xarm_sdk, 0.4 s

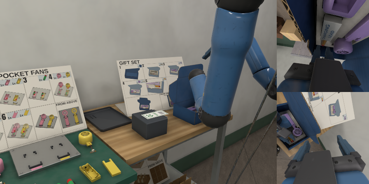R 586 -101 252, 54 34 -77, 83 -4 56, 94. L 486 -69 55, 20 -61 -77, 95 31 0, 20. Base. Camera -407 651 468, 90 -32 -31, -33 -94 2
right.set_servo_cartesian([585.8, -100.7, 252.3, 144.0, -17.9, 99.6])
right.set_gripper_position(850)
left.set_servo_cartesian([486.1, -68.7, 54.5, 179.7, 40.0, 107.7])
left.set_gripper_position(181)
base.move(0.0, 0.0, 0.0)

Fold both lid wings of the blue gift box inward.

right.set_servo_cartesian([585.8, -100.7, 252.7, 144.0, -17.9, 99.6])
left.set_servo_cartesian([486.2, -68.2, 112.2, 179.7, 39.9, 107.8])
base.move(0.1, 0.0, 0.0)
